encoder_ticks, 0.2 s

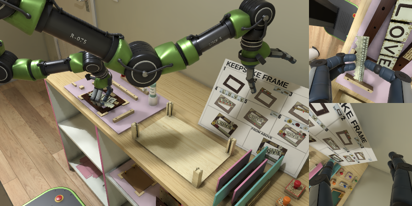R joints 30 48 68 0 -112 0, 721 -590 327, 61 -35 -71, 61 -36 71, 126, tips 0 -75 146, 12 74 147, -12 74 147. L joints -39 3 96 -26 -84 -121, 421 -18 49, -16 -4 -99, 92 35 -17, 16, tips 0 16 129, 12 -17 131, -12 -17 131. Torso joints 716. Base. Camera -78 -876 769, 56 58 -60, 73 -69 1
2388,2599,2825,2048,778,2050,126,0,-75,146,12,74,147,-12,74,147,1602,2079,3144,1747,1092,668,16,0,16,129,12,-17,131,-12,-17,131,716,0,0,2048

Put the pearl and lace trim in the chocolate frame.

2388,2599,2825,2048,778,2050,126,0,-75,146,12,74,147,-12,74,147,1632,2043,3186,1812,1156,503,2,0,12,127,12,-11,128,-12,-11,128,716,0,0,2048
